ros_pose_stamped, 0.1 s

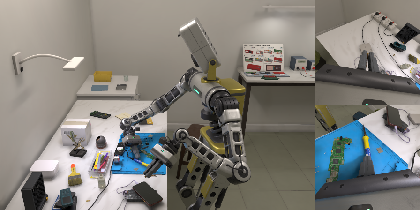R 419 -65 35, -21 75 -63, 74 55 40, 0. L 451 384 243, 76 31 -57, 37 -93 -1, 8. Base. Camera 647 1382 991, -21 -89 -40, -97 23 0
right_pose: {position: {x: 0.4191, y: -0.0650, z: 0.0353}, orientation: {x: -0.334, y: -0.839, z: -0.341, w: 0.261}}
right_gripper: {position: 0.0000}
left_pose: {position: {x: 0.4511, y: 0.3839, z: 0.2426}, orientation: {x: -0.871, y: -0.168, z: -0.452, w: 0.090}}
left_gripper: {position: 0.0077}
base: {forward: 0.0000, left: 0.0000, turn_left: 0.000}

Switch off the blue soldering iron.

right_pose: {position: {x: 0.4200, y: -0.0690, z: 0.0328}, orientation: {x: -0.343, y: -0.842, z: -0.331, w: 0.253}}
left_pose: {position: {x: 0.4531, y: 0.3838, z: 0.2419}, orientation: {x: -0.872, y: -0.168, z: -0.451, w: 0.090}}
left_gripper: {position: 0.0068}
base: {forward: 0.0001, left: 0.0000, turn_left: 0.000}
